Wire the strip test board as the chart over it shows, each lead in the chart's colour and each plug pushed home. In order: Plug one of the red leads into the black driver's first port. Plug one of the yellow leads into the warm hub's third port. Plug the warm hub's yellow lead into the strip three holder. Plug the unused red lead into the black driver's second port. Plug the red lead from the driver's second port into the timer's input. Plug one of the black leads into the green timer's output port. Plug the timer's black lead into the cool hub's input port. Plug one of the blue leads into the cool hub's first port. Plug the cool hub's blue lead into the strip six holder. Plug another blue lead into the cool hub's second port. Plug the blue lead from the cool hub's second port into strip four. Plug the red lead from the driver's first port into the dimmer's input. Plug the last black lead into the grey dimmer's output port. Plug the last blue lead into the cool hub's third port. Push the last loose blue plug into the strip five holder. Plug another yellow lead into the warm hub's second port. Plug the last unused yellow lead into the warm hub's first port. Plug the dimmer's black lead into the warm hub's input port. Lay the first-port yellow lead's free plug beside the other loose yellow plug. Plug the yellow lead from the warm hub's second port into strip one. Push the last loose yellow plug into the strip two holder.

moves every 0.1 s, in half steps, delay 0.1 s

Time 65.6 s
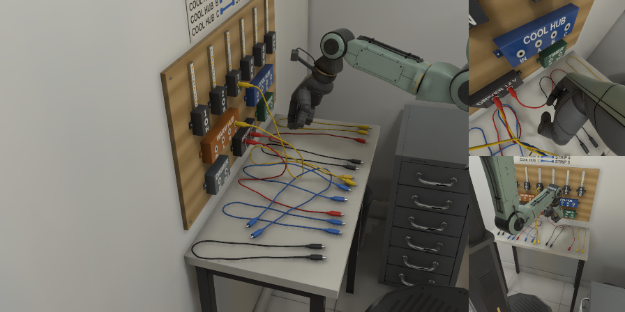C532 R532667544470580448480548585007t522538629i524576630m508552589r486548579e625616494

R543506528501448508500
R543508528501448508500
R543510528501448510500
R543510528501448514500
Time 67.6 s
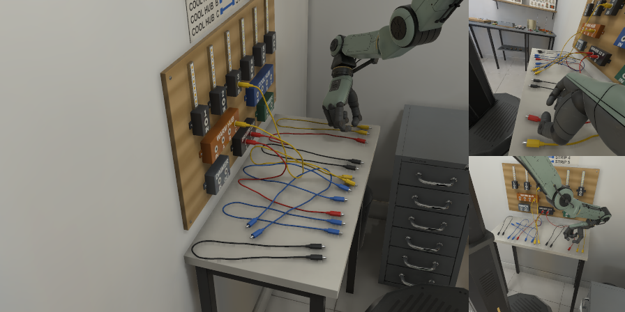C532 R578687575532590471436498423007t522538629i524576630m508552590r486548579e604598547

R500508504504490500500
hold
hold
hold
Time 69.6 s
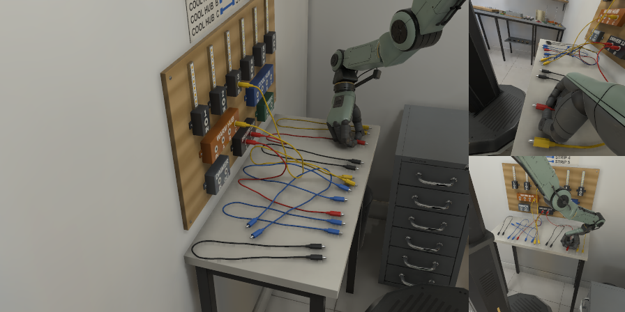C532 R581697571534591477439503421000t523544626i525569628m508552585r486549576e605600544

Rt501517492i502484492m500500496r500500497
Ri500483491m500500496r500501497
Rt502517491m500500496r500501497
R500500498m500500496r500501497
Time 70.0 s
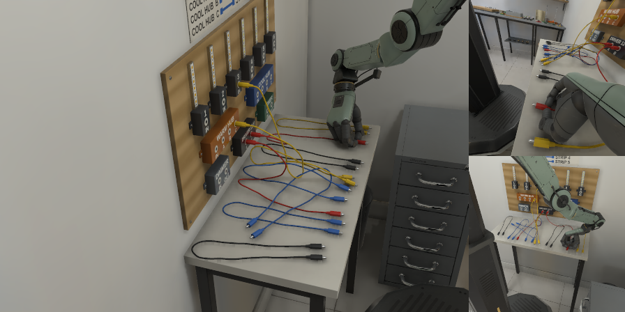C532 R581697571534591477439503421000t523545627i525569629m508552580r486549572e605600544

R500496500
R500488500m500501498r500501498
R500476500t502513493i503487493r500501498
R502470498t501509496i502490495m500501498r500501498
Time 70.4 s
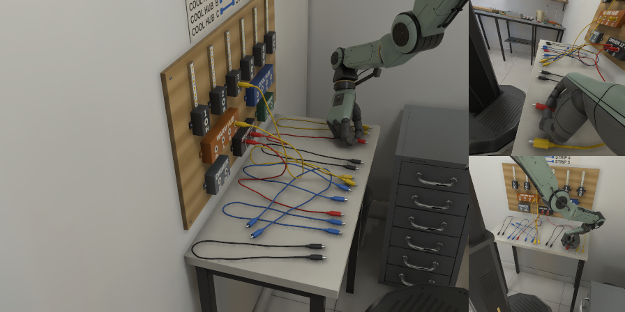C532 R581695571534591477439503421000t523545627i525569629m508553576r486550569e605601542

R502474500t501507497i501492496m500501498r500501498
R500480500t502509495i501490494m500501499r500501499
Rt502509495i502491495
R500498498t501506497i501494497
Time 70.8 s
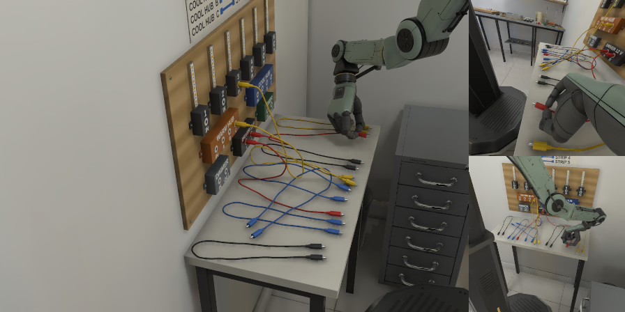C532 R581690571534591478439503421000t523544628i525568629m508554574r486552566e607603538

Rm500500501
hold
Rt501509496i501492496r500500501
R500502502
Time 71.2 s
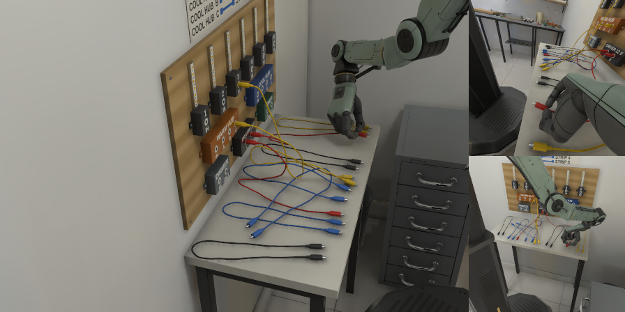C532 R581690570534591478439503421000t523544628i525568629m508554575r486552567e607604538

R500512502
R500522500
R500526500
R498524502t502510495i502490495
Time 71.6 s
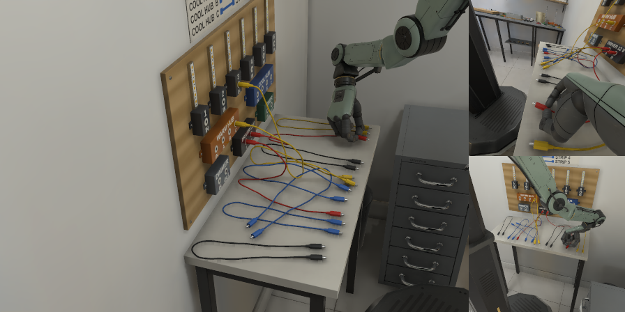C532 R581693571534591477439503421000t522545628i525568630m508554575r486552567e606602540

R500518500t502512494i502488494
R500510500t502510495i502490495
R500506498t501504498i501497498
R500502500t500500499i500501500
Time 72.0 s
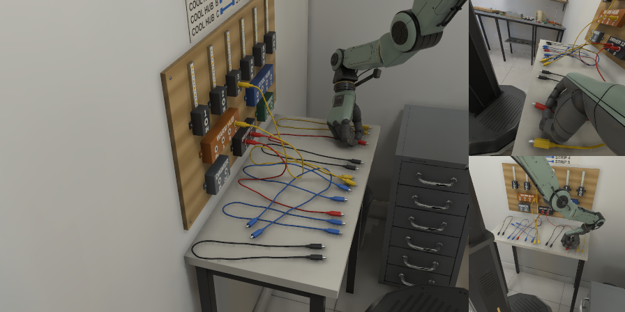C532 R581697571534591477439503421000t522545628i525568630m508554575r486552567e605600543

Rt500499500
Ri500502500
Rt500498500
Rt500496500i499504500
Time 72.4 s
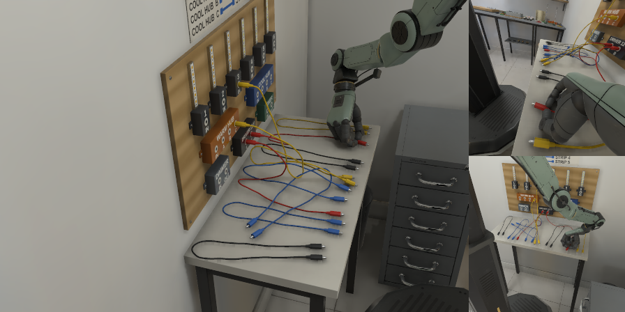C532 R581697571534591477439503421000t523544628i525570630m508554575r486552567e605600543

Rt500494500i499504500
Ri499504500
Rt500498500
Ri500502500
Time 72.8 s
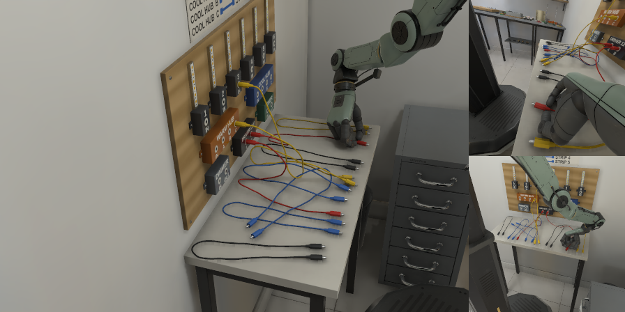C532 R581697571534591477439503421007t523538628i524574629m508554575r486552567e605600543

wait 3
R500498500
R496490502
R492482505498502502500i500499501m500499505r500498504
R489476507496502502500t500500501m500499507r500497507
